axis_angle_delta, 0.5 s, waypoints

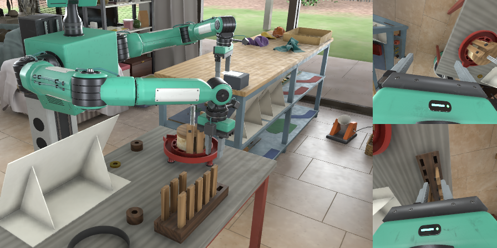R 740 -160 197, -1 0 -100, 99 -15 -1, 32. L 559 377 304, 0 -1 -100, 0 -100 1, 110. Base. Camera 1111 -1149 768, -39 82 -41, 90 44 2

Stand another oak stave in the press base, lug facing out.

right position: 0.8 -1.2 -0.2; rotation: 0.14 -0.28 0.95 1.5
left position: 0.0 0.0 0.0
base: 0.0 0.0 0.0
